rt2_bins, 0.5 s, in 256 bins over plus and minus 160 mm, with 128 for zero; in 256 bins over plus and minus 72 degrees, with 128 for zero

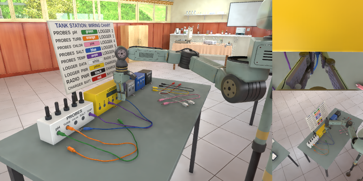R 788 -60 55, 0 0 -100, 0 -100 0, 12. Base. Camera 275 750 436, 44 -83 -34, -89 -47 0

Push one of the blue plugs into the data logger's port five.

0 144 128 128 128 128 128 255 128 128 128
